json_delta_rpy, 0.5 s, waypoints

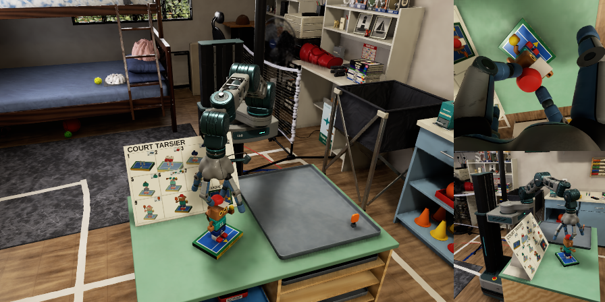R 621 -256 187, 2 0 -100, 57 -82 1, 37, tips 0 -28 156, 98 0 156, 0 28 156, -97 0 156. Base. Camera 1481 -499 839, -84 27 -47, 31 95 0

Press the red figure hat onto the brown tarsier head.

{"arm": {"position": {"x": -0.4, "y": 0.3, "z": 5.2}, "rotation": {"roll": 0.4, "pitch": -0.1, "yaw": -0.5}, "grip": 0.14, "thumb": {"thumb_x": 0.0, "thumb_y": 6.1, "thumb_z": -1.8}, "index": {"index_x": -0.2, "index_y": 0.0, "index_z": 0.1}, "middle": {"middle_x": 0.0, "middle_y": -10.1, "middle_z": -3.9}}}
